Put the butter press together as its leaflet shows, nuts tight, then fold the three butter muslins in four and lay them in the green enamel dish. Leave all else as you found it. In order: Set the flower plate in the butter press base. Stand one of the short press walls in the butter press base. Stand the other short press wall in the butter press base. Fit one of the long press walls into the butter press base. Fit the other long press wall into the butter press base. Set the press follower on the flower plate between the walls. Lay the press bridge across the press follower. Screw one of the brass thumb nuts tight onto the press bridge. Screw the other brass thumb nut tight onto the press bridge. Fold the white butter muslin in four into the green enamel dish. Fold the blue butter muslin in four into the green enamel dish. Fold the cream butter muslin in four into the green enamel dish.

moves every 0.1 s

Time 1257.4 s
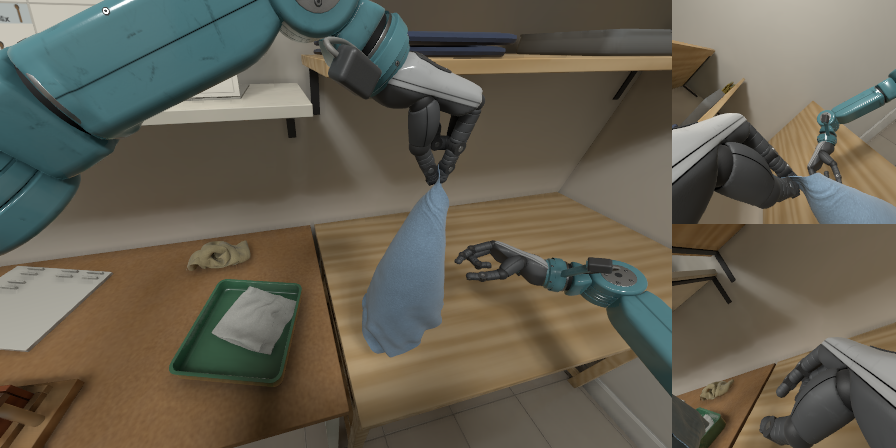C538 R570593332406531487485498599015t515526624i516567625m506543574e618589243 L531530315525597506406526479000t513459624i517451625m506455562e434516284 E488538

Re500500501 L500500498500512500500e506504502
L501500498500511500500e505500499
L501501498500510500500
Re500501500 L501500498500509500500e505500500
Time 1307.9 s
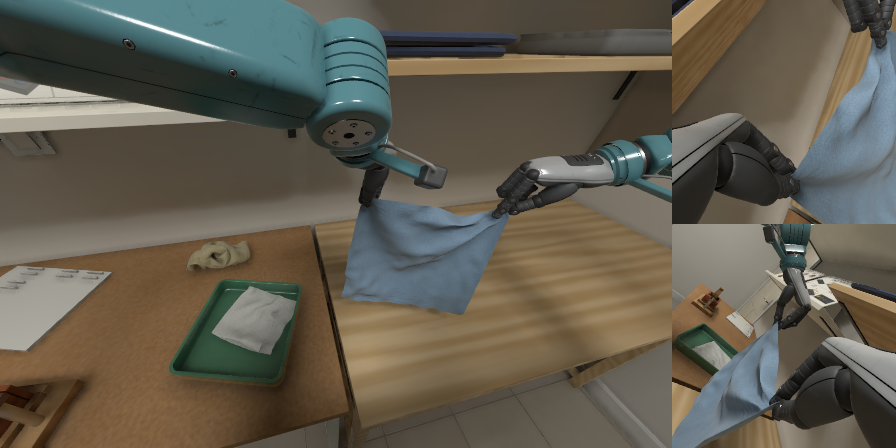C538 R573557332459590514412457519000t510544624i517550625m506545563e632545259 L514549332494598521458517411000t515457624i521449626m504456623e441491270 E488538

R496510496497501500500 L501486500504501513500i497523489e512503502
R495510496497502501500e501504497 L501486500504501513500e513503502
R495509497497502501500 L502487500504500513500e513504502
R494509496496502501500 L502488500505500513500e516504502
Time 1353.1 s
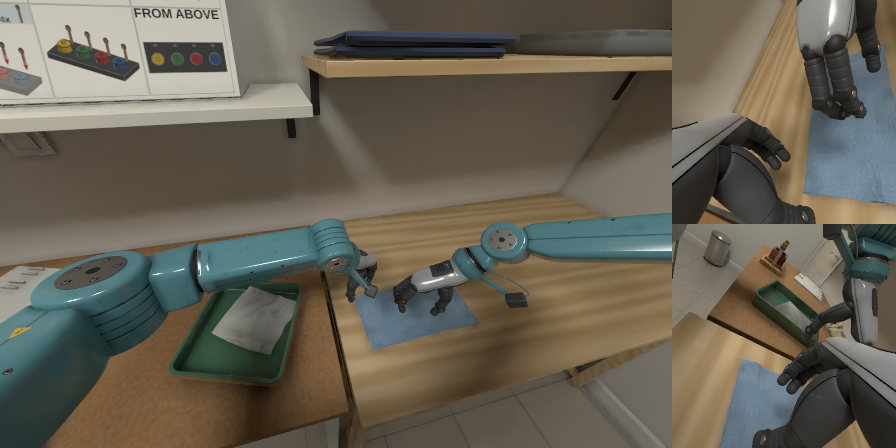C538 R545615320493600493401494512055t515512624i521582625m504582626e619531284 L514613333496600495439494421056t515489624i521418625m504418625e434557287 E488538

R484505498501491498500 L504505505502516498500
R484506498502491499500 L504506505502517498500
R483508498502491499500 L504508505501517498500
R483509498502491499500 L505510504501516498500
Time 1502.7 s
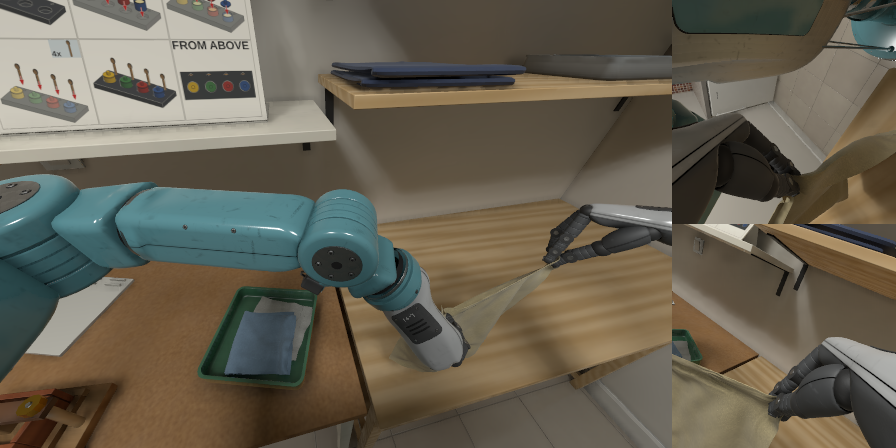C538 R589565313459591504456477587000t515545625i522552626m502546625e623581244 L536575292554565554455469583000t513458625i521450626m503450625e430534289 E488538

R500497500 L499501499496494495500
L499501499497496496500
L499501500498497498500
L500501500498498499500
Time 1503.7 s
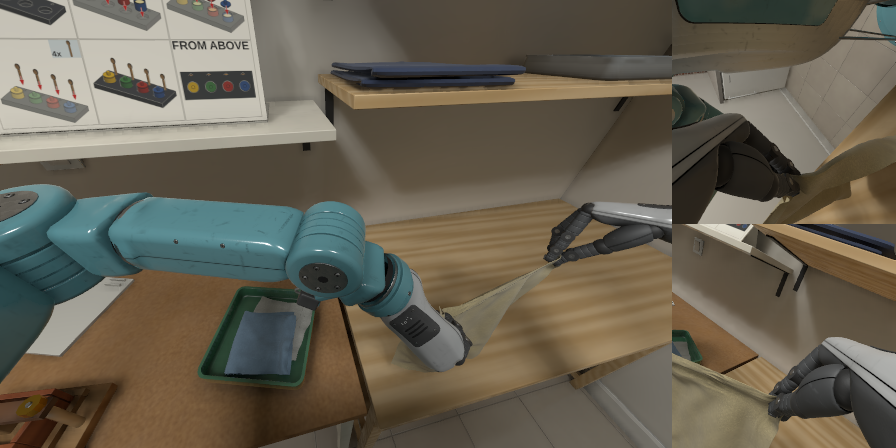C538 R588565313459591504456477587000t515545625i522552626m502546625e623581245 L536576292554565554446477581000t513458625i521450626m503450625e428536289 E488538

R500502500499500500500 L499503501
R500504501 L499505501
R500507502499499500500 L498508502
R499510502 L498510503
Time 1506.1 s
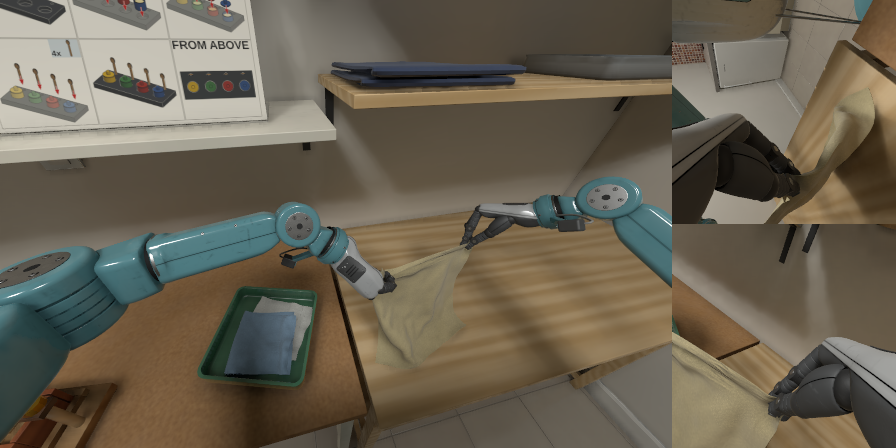C538 R576588346463593494452487587000t515545625i522552626m502546625e625568263 L522593326555564554443481580000t513458625i521450626m503450625e422554287 E488538

R494512516 L493512516500502501500
R494514516 L494513516501502501500
R494515515 L494513515501502501500
R494516515 L494514515501502501500
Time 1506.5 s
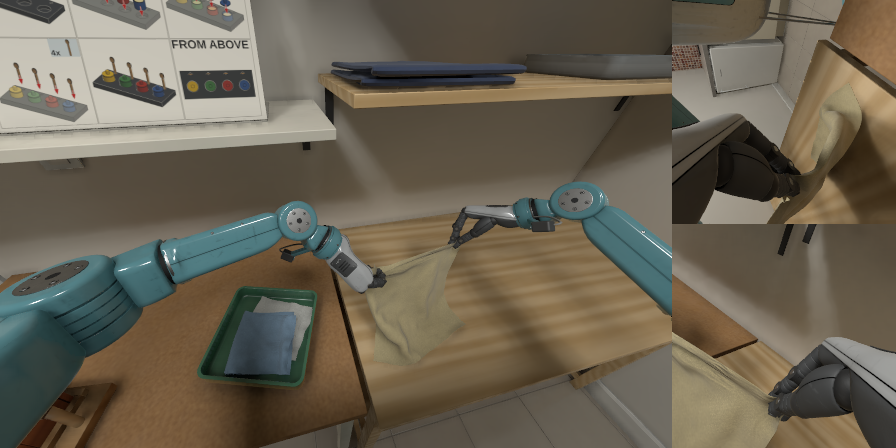C538 R573594353463593494452487587000t515545625i522552626m502546625e622571268 L519598332556564553447479582000t513458625i521450626m503450625e424558286 E488538

R494516514 L494515514501502501500
R495516514 L494515514501502501500
R495516514 L494514514502503501500
R495516513501501500500 L494515513502503502500
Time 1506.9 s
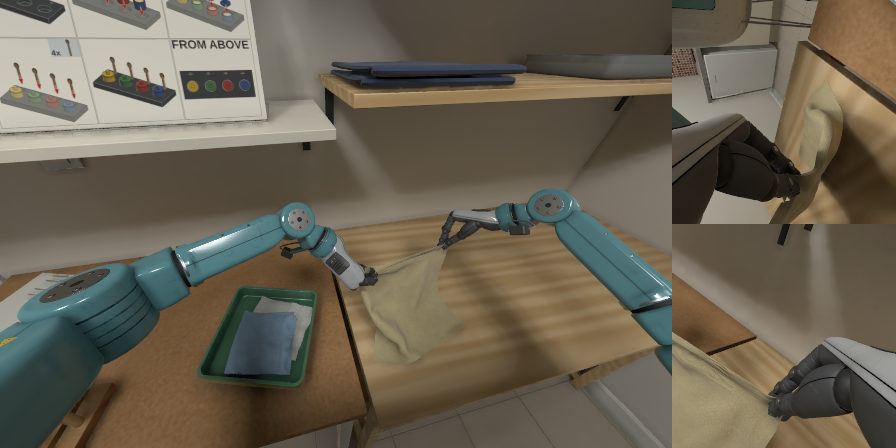C538 R571601359463593494452487587000t515545625i522552626m502546625e617575273 L517605338557564551451477584000t513458625i521450626m503450625e428561286 E488538

R495515512 L495514512502503502500
R496514511501501501500 L495513512502503502500
R496513510 L496512510502503502500
R497512508501500500500 L497511509502503502500
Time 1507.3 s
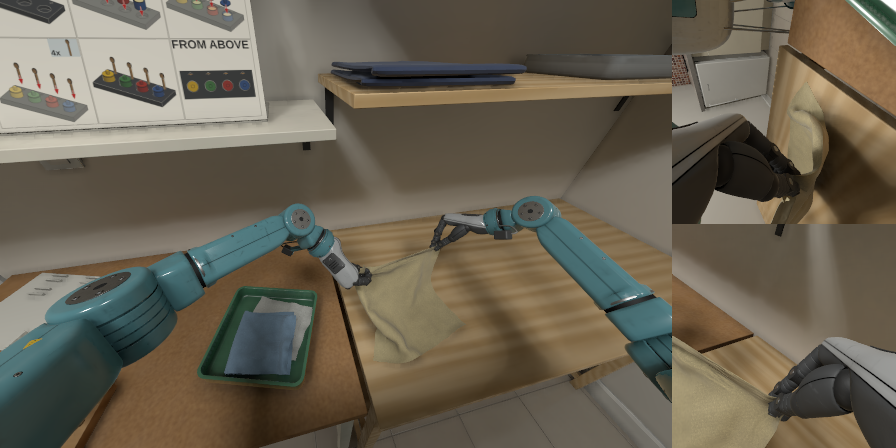C538 R569607363462592495453485587000t515545625i522552626m502546625e613579276 L515611343558564550455473585000t513458625i521450626m503450625e434563286 E488538

R497510507 L497509507
R498508506501501500500 L497507506501501501500
R499506504 L498506505501501501500
R499505503501500500500 L499504503501501501500
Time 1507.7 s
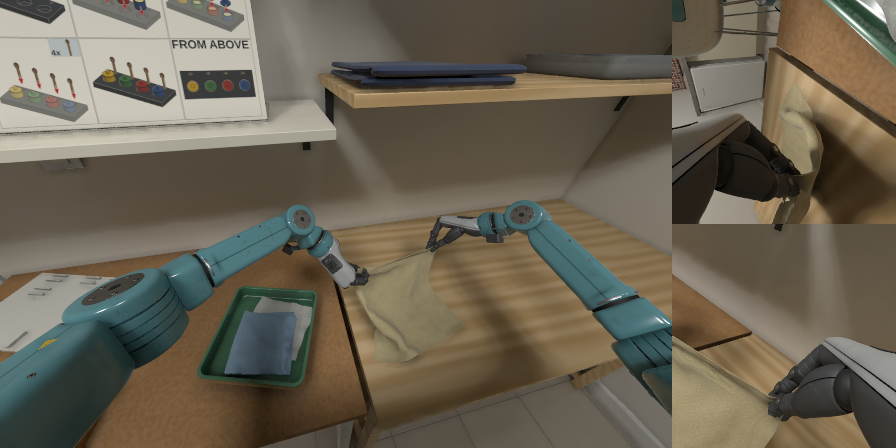C538 R568610366462592496454484587000t515545625i522552626m502546625e611581278 L514614345558564550457471586000t513458625i521450626m503450625e437564287 E488538

L500502501
hold
hold
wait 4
R500500502 L499499502
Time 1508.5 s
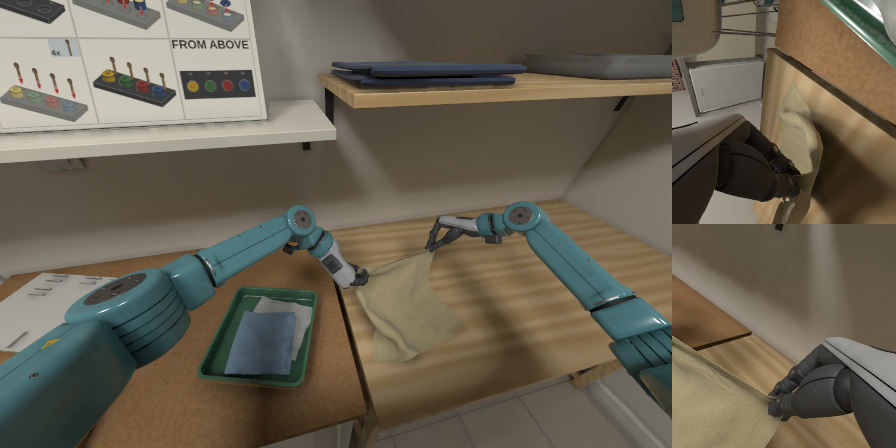C538 R568611366462592497453484587000t515545625i522552626m502546625e611581278 L514614345558564550458471586000t513458625i521450626m503450625e438564287 E488538

R500500504 L499499504500499500500
R499499507 L499497507500497500500
R499498509501501500500 L499496509500496500500
R499498510501501501500 L499495509500496500500
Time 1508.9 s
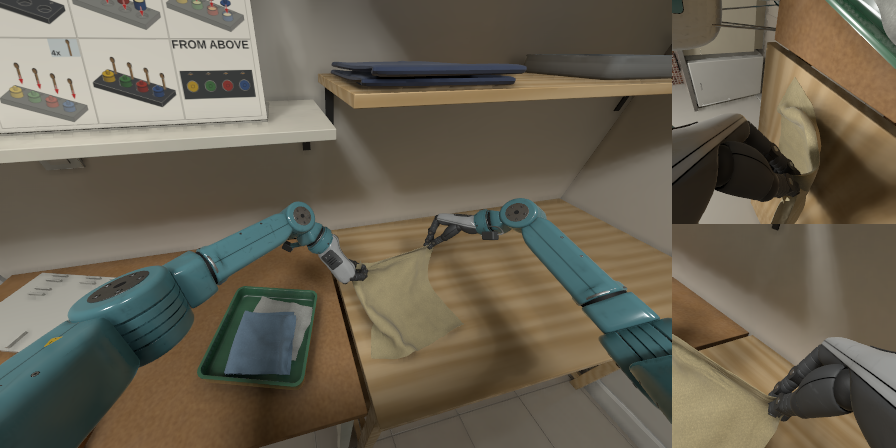C538 R567610369462592498454483587000t515545625i522552626m502546625e609581280 L514613348556564553454471584000t513458625i521450626m503450625e439563287 E488538

R499498510 L499496509500496500500
R499498510 L499496510500496500500
R499499510501501500500 L499495510500496500500
R499499511 L499495510500496500500
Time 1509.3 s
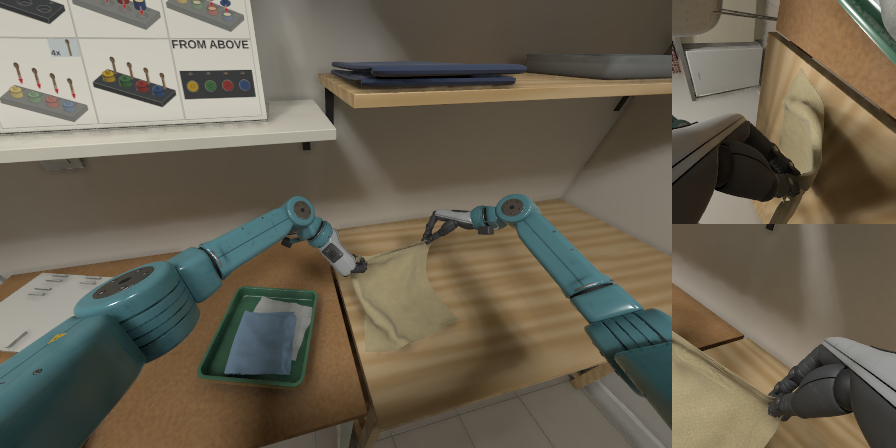C538 R567610373461592499455482587000t515545625i522552626m502546625e606581284 L513611353553564556449471581000t513458625i521450626m503450625e441562287 E488538

R499498511 L500496510500496500500
R499498510501500500500 L500496509500496500500
R499498509 L499496509500496500500
R499499508 L499496507500497500500
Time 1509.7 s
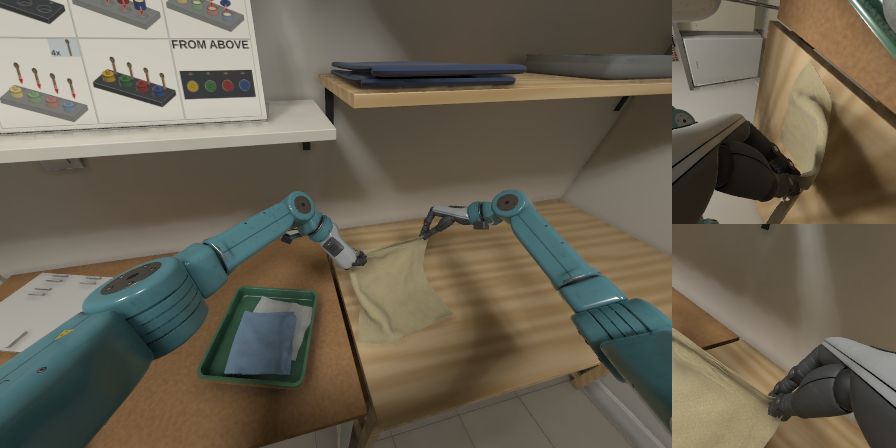C538 R566609378461592500455481587000t515545625i522552626m502546625e603580287 L513609357550564558445471578000t513458625i521450626m503450625e445560288 E488538

R500499506501501500500 L499498505500498500500
L499499503
hold
R501500500500500500500
hold
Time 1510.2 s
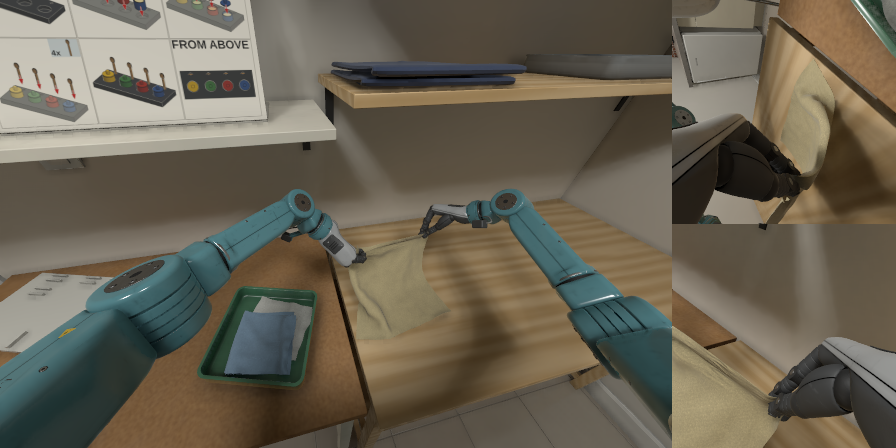C538 R566609379461592500455480587000t515545625i522552626m502546625e602580288 L513608358549564559444471578000t513458625i521450626m503450625e446559288 E488538

hold
R500499500 L500500499499499499500
R500498499 L501499499498498498500
R501497498 L501497498498497497500
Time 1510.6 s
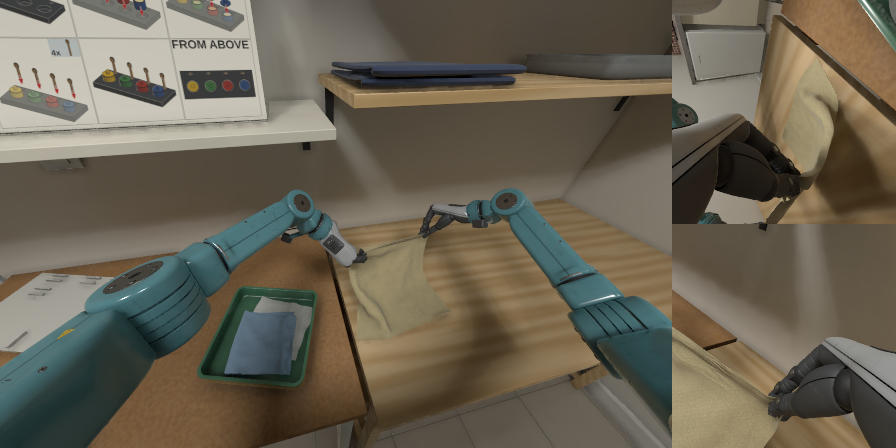C538 R566608379461592500455480587000t515545625i522552626m502546625e602580288 L513608357549564559442474577000t513458625i521450626m503450625e445560288 E488538

R502496498 L501496498497496497500e490500499
R501496497 L500496497496495496500e488500500
R501495496499500500500 L501496496495494495500e486502499
R502494495 L501496495495493493500e484504499
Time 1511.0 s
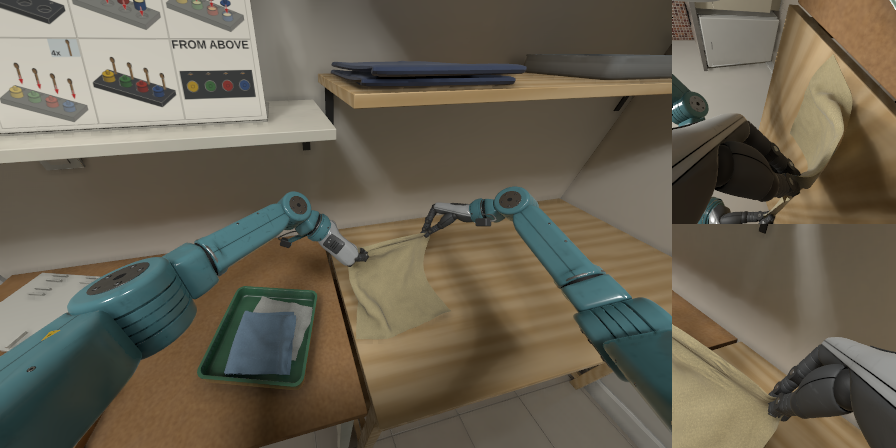C538 R567606377461592500455481587000t515545625i522552626m502546625e604579287 L514606356549564559435482574000t513458625i521450626m503450625e441560288 E488538

R502493495499499499500 L502494495494492492500e483504498
R502493494 L502494494494492492500
R502494494 L502494494493492493500
R502493494 L502494494493491492500
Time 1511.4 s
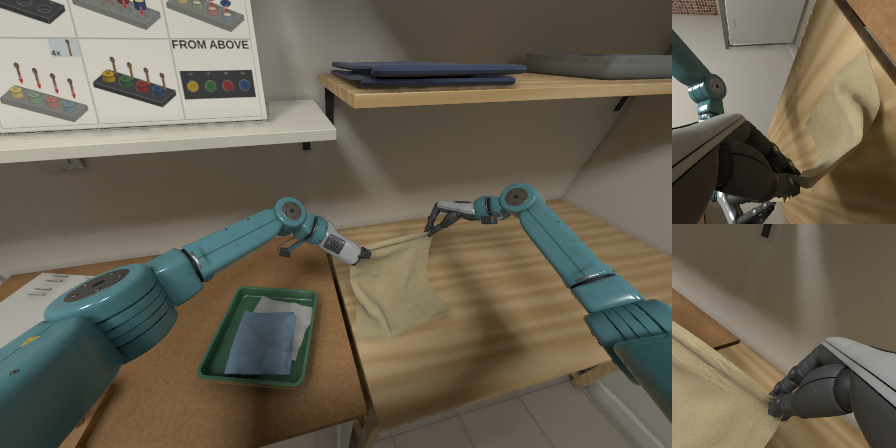C538 R568604375461592499454482587000t515545625i522552626m502546625e606578286 L514604354549565559425497566000t513458625i521449626m503450625e434562287 E488538

R503492494 L503494493494491492500
R503492494499500500500 L503494493494492492500
R503493493 L502494493494492492500
R502493493499499499500 L502495493493492492500
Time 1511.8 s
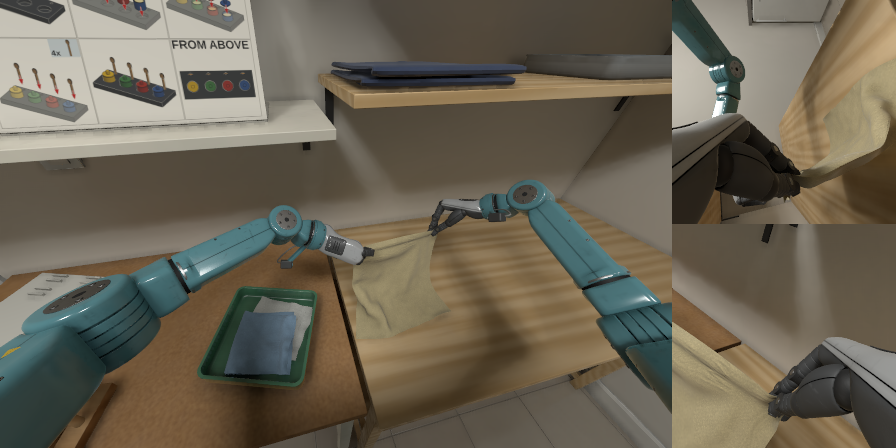C538 R569600372462592498454483587000t515545625i522552626m502546625e608577284 L516602351549564559418511555000t514458625i521449626m503450625e428565285 E488538

R502493493 L503494493493492492500
R503493494 L503494493494491492500
R503493493 L503495493494491493500
R503493492 L502495493494492493500
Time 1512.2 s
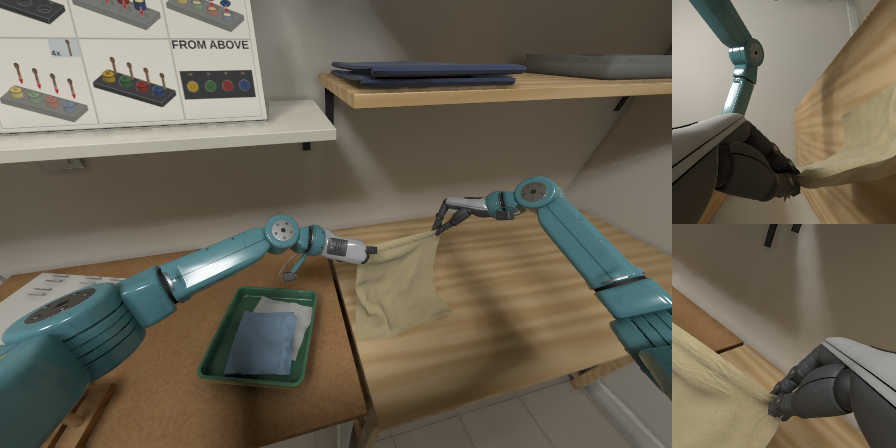C538 R570597369462593498454483587000t515545625i522552626m502546625e611576282 L517599348548565559413525543000t514458625i521449626m503450625e423567283 E488538

R503493492 L502495492494492492500
R503493493 L503495492494491492500e489499497
R503493493 L503495492493491492500e490496498
R503492492 L503495492493492492500e490495499
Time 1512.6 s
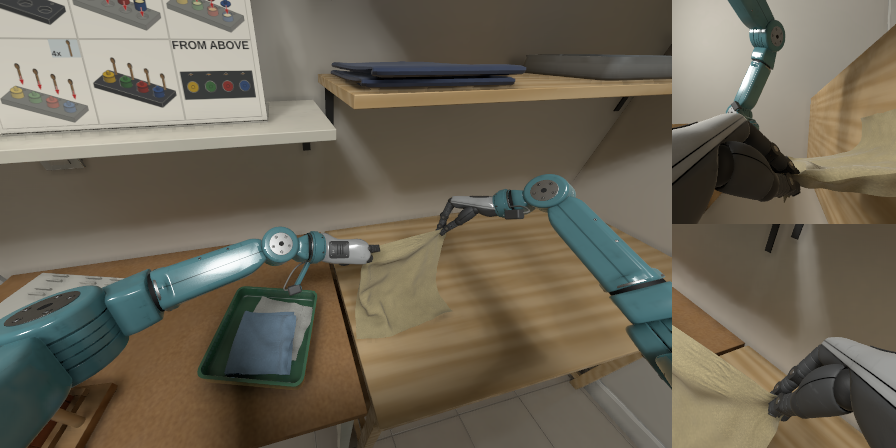C538 R571595366462593498454483587000t515545625i522552626m502546625e613575280 L518597344548565559413539529000t514458625i521449626m503450625e418567282 E488538

R503493492 L503495492494492492500e491493500
R503493492 L502495492494491493500e491488501
R503492492 L503495492494491493500e493482503
R504493491 L504495491494492492500e496476505
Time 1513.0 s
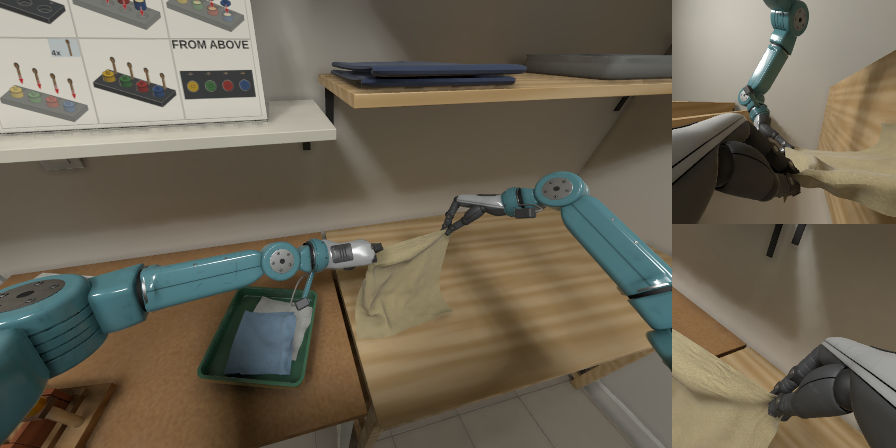C538 R572591362462593498454483587000t515545625i522552626m502546625e616573277 L520595341548564560415551514000t514458625i521449626m503450625e415562283 E488538

R504493491 L503495491494492492500e499474506
R503494492 L502496492494492493500
R503494493 L502497494495493495500
R503495495 L502497495496494495500
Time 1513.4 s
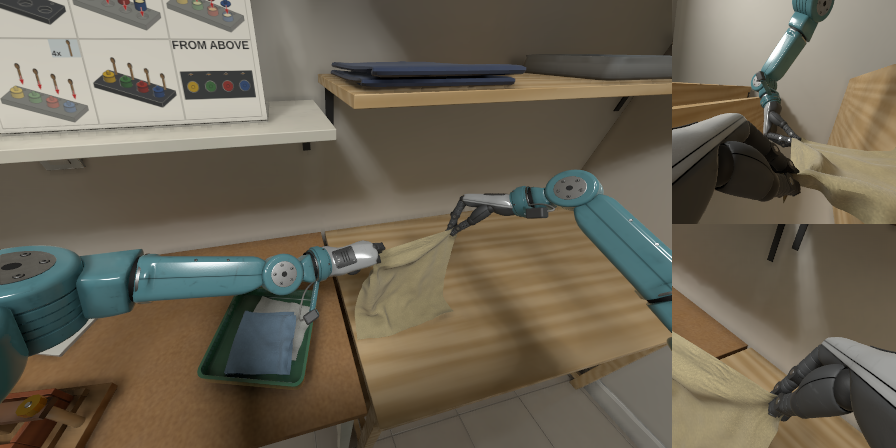C538 R573589359462593498454483587000t515545625i522552626m502546625e619572274 L521593338548564560419559501000t514458625i521449626m503450625e415552285 E488538

R502496496 L501498495497495496500
R502497496 L501499496497497497500
R502497497 L501499497498498498500
hold
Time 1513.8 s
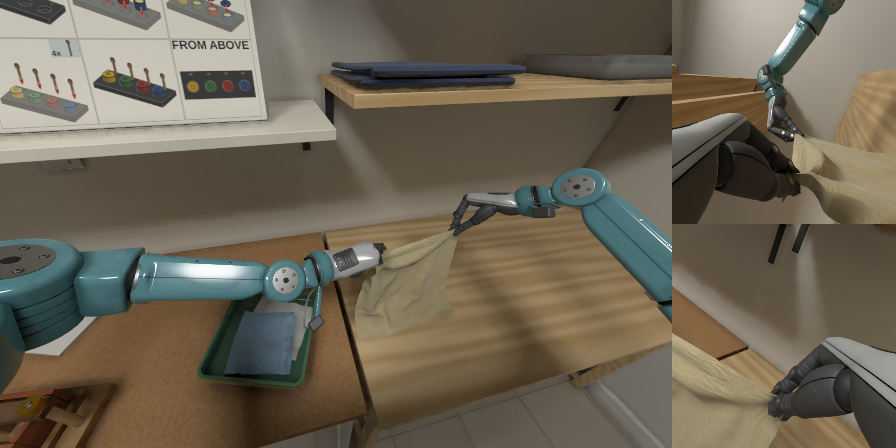C538 R574587357462593497454483587000t515545625i522552626m502546625e620571272 L521593336548564560422562495000t514458625i521449626m503450626e416550285 E488538

hold
hold
hold
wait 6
R500501503 L499501502
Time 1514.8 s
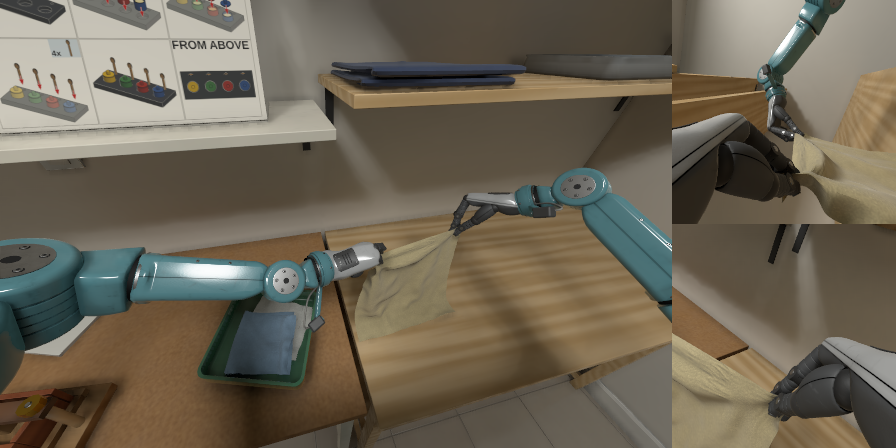C538 R574587357462593497454484587000t515545625i522552626m502546625e620571272 L521593336548564560422562495000t514458625i521449626m503450626e416550285 E488538

R499503505 L498502505
R498505509499501500500 L498504508
R498506511 L497505511
R498508514499501499500 L497507513
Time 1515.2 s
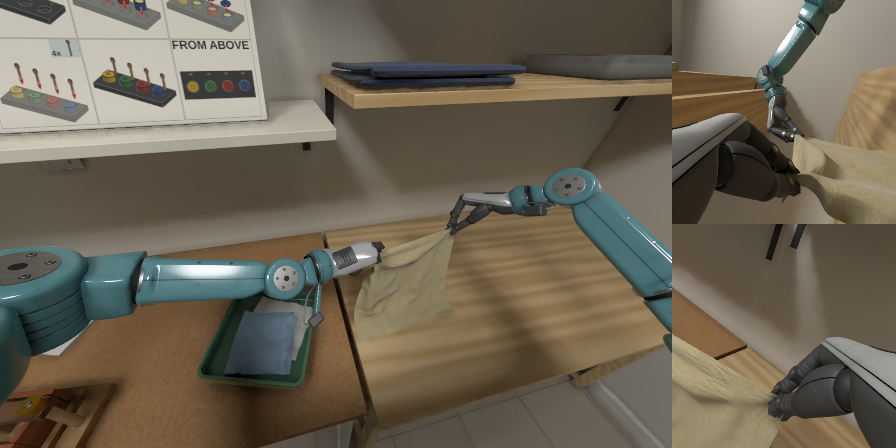C538 R573589360462593497454484588000t515545625i522552626m502546625e618572275 L521594339548564560422563495000t514458625i521449626m503450626e416553285 E488538

R497510515499501499500 L496509515500501500500
R497511515 L496510515
R497511515499501499500 L495511515
R497512514 L496511515500501500500
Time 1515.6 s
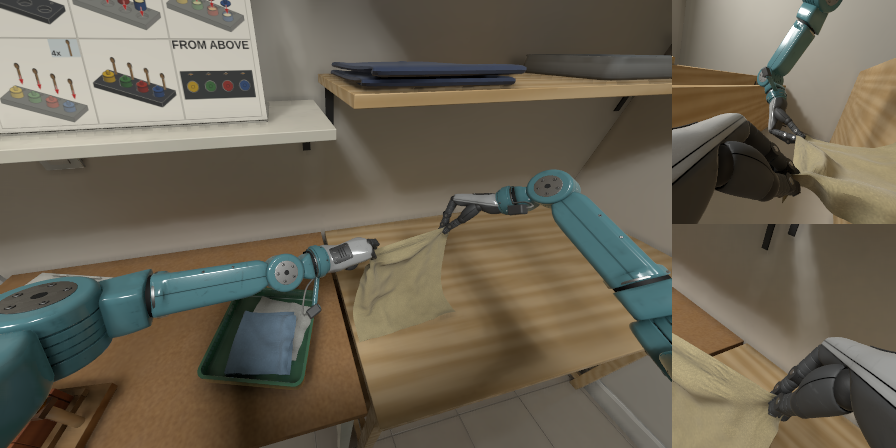C538 R572594366463593496455486588000t515545625i522552626m502546625e613574281 L519598345549564559422563496000t514458625i521449626m503450626e417565282 E488538

R497512514 L496512515
R497513513 L494514515500501500500
R497513513 L494513515501501500500
R497515513 L495514513501501501500
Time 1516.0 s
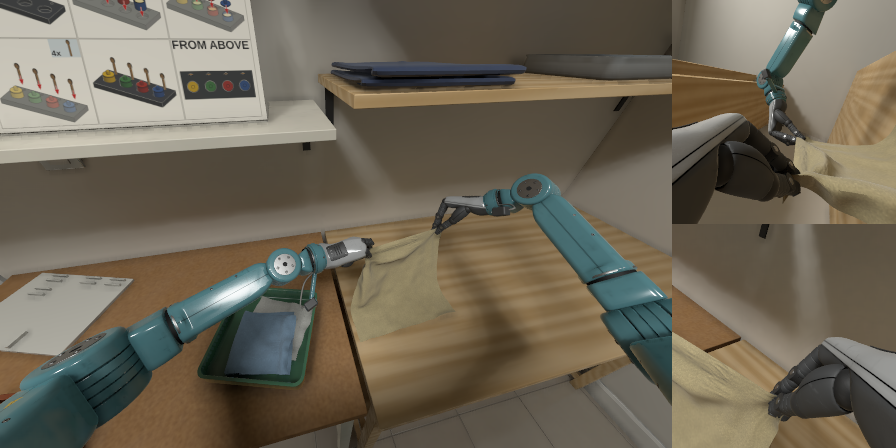C538 R570600372464593495455487588000t515545625i522552626m502546625e608575285 L518603352550564558422563498000t514458625i521449626m503450626e423583275 E488538

R498514512 L496514513501502501500
R498515511 L496514512501502501500
R498515510 L496514511501502501500
R499516509501501501500 L496515510502503502500
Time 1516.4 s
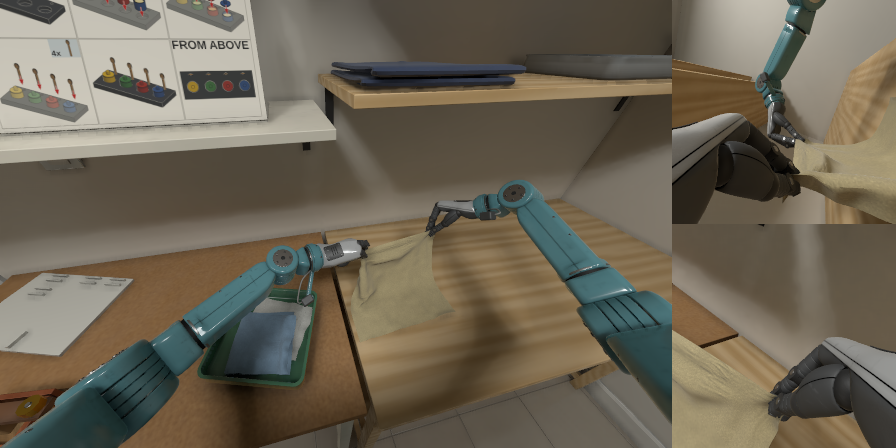C538 R569606377463593495455487588000t515545625i522552626m502546625e604577289 L516609357551564557421561501000t514458625i521449626m503450626e431587274 E488538

R499516508 L497515509502504503500
R499515507501501501500 L498514508502504503500
R499512505502501500500 L498511506502503503500e510493506
R499509504 L498509504502502502500e505493505
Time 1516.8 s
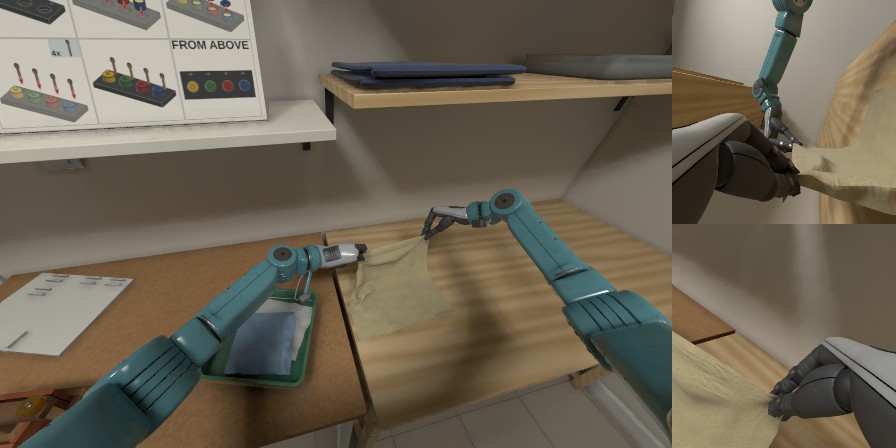C538 R569612380462593498457484589000t515545625i522552626m502546625e601579290 L515615360552564556419558508000t514458625i521449626m503450626e438586275 E488538

R500506502 L498506503e503495504
R500503502 L499503501500501501500e502498502
L500501500e500499501
R500500500
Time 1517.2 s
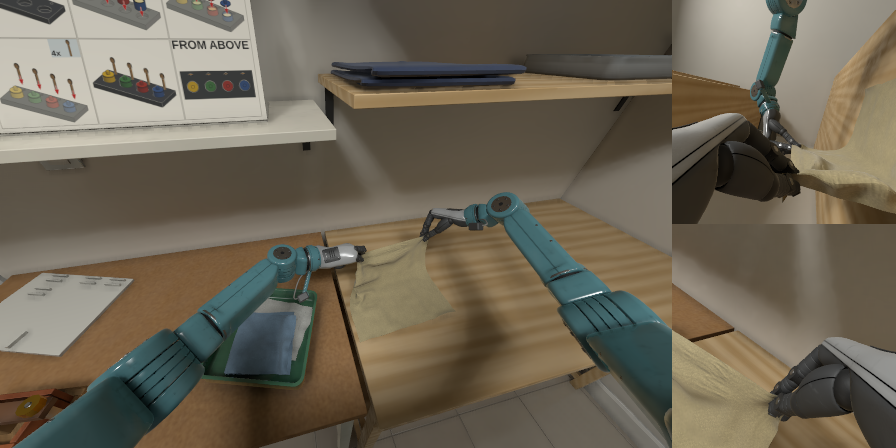C538 R568614381462593498457484589000t515545625i522552626m502546625e600580290 L515616360552565556418557510000t514458625i521449626m503450626e439584277 E488538

hold
hold
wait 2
R501500500500500501500 L499500500501500500500
L499500500502501501500
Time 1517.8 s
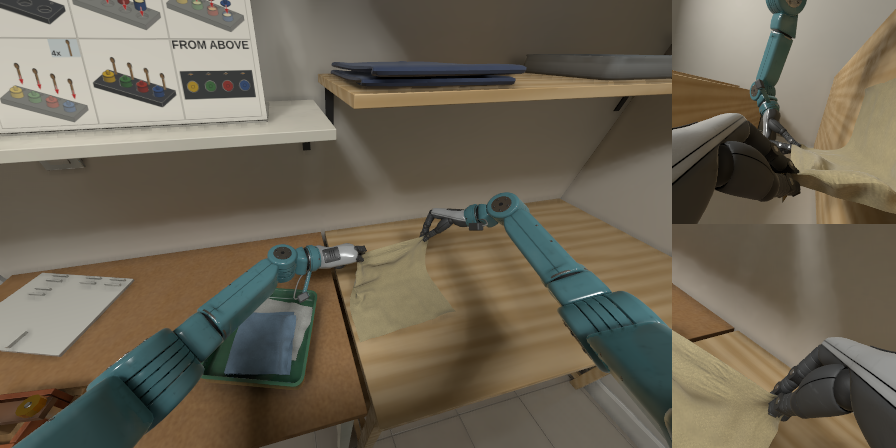C538 R568614381462592498457484589000t515545625i522552626m502546625e600580290 L515616361552564556418557510000t514458625i521449626m503450626e439584277 E488538

R501500499 L500500500502503502500e499494504
L500499500502503503500
R501499498501501500500 L499500499503504504500
L499500498504505504500
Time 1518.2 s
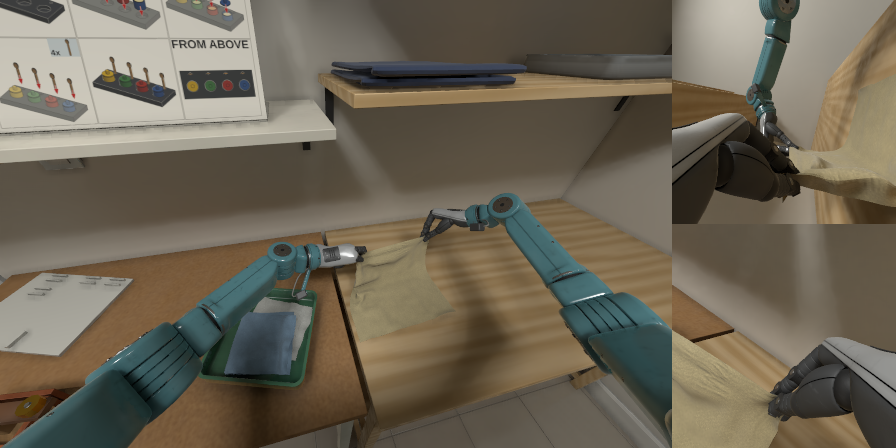C538 R569614380462592499457483589000t515545625i522552626m502546625e601580289 L515616360552564556417553516000t514458625i521449626m503450626e438582278 E488538

R501500497 L500499498504505504500e499491505
R501500497501500501500 L500499498504506505500
R501500497 L499500498505506506500
R501501497501501501500 L500500497506507506500e500489506
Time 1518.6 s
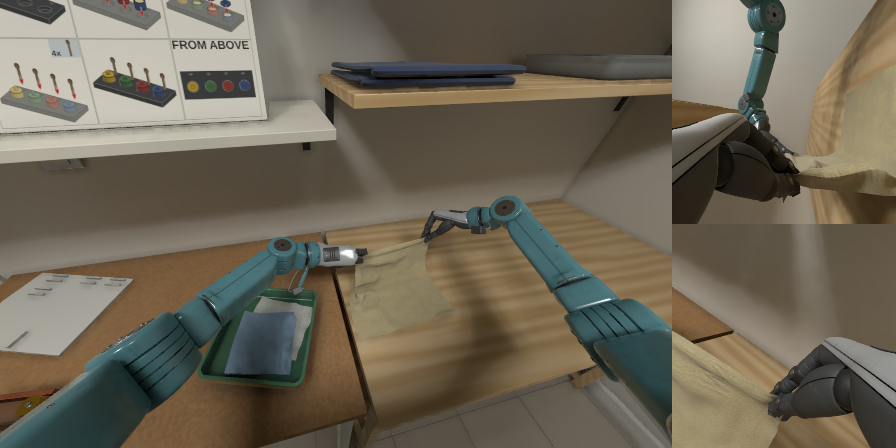C538 R569614379461592500458482589000t515545625i522552626m502546625e602581288 L515616360552564556415545527000t513458625i521449626m503450626e439579280 E488538

R501500496 L500500497507508507500
R501500496501501500500 L499499498507509508500
R502501495501501501500 L500500497506509507500e503489506
R502500495502501501500 L500500497507509507500
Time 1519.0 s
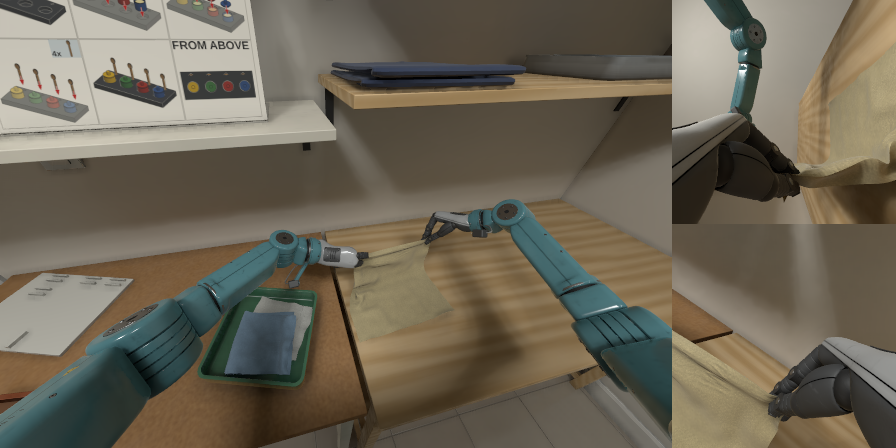C538 R569614377460592502460480589000t515545625i522552626m502546625e603582285 L515616358553564556415533541000t513458625i521449626m503449626e440574283 E488538

R501500495 L500500496507509508500
R501500495501501501500 L500499496507509508500
R501500495501501501500 L500500496507508508500
R502500495 L501500496507508507500
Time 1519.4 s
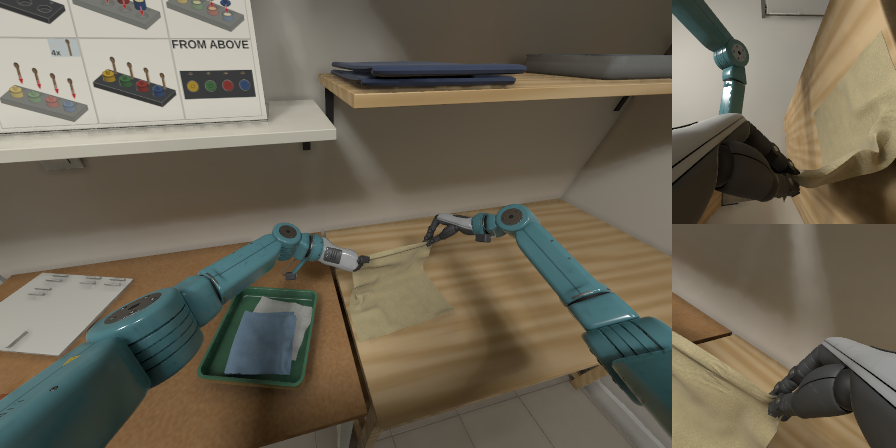C538 R570614375459591505461478589000t515545625i522552626m502546625e606583282 L515616357552564556418519555000t513458625i521449626m503449626e441571284 E488538

R502501494501500501500 L500501495507509507500
R502501494501501501500 L500501495507510507500
R502501494e507499492 L500501496507510507500
R502502494501501500500 L501501495506509507500
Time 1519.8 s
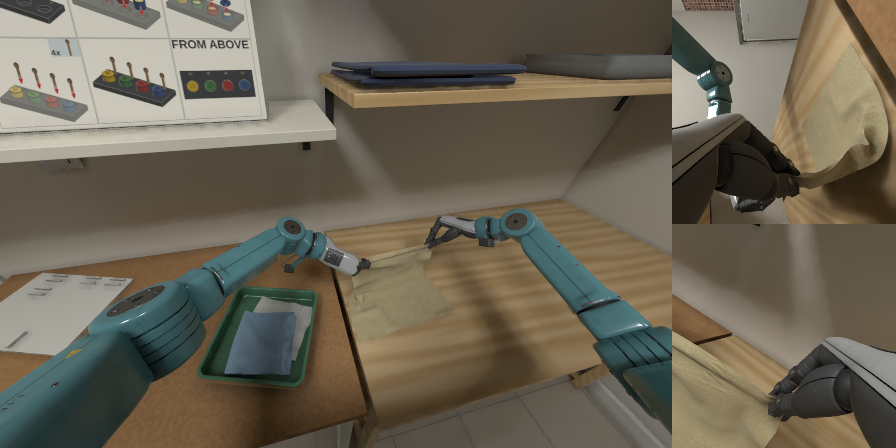C538 R570614373458591506462476589000t515545625i522552626m502546625e608584278 L515616355554563556426504567000t513458625i521450626m503449626e443568285 E488538

R502502493 L501502495506509507500
R502502493501501501500 L501501494507510507500
R501502493 L500502495507510507500
R502503492501500501500 L501503494507509507500
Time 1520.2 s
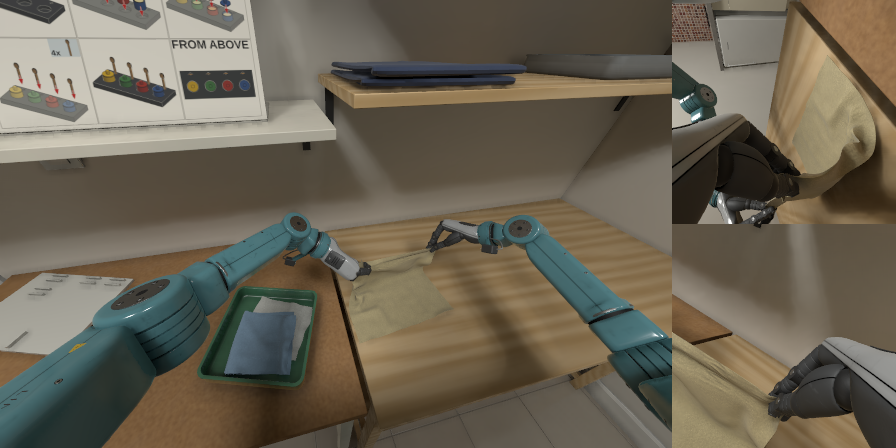C538 R571615370458590508463475590000t515545625i522552626m502546625e610584275 L516617352555563554437490577000t512458625i521450626m503449626e444566286 E488538

R502503492 L501503494507509507500
R502503492501501500500 L501503493507510507500
R502503492501501501500 L501503493507510507500
R503504492501501501500 L501503494507509507500
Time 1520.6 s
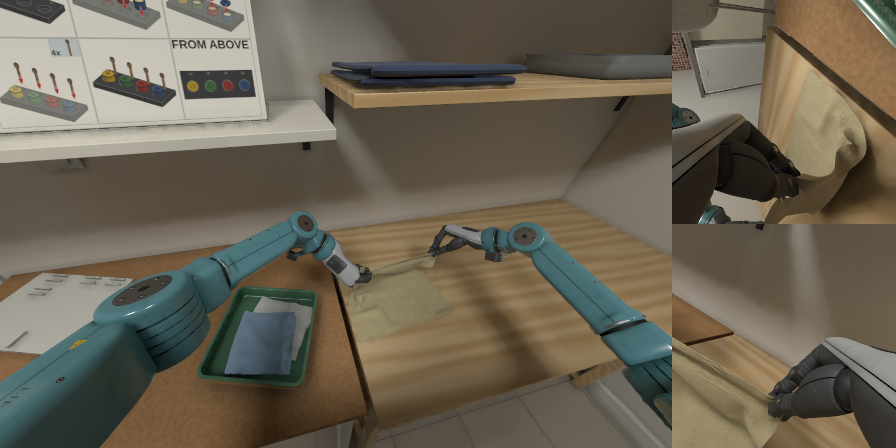C538 R572617367457590510464473589000t515545625i522552626m502546625e612585270 L517618350556563553450475583000t512458625i521450626m503449626e445564286 E488538

R502504492 L501504494507509507500
R502503492501501500500 L501504493507510507500
R502503492 L501504494506510507500
R502504492501501501500 L501503494506509507500
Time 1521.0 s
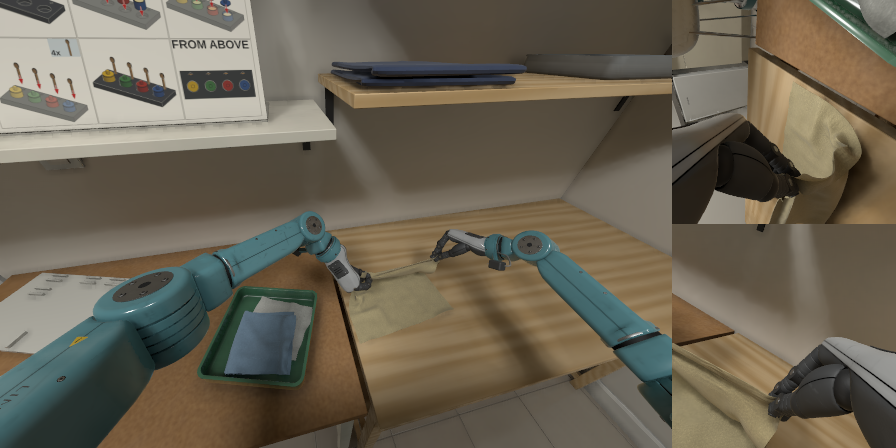C538 R573618363457590512465472589000t515545625i522552626m503546625e614586266 L517620347557564551465463586000t512458625i521450625m503449626e446563287 E488538

R502504492502501501500 L501503494507509507500
R502505492502501501500 L500504494507510507500
R502505491502501501500 L501505493506510506500
R503505491502502501500 L501505493506510507500
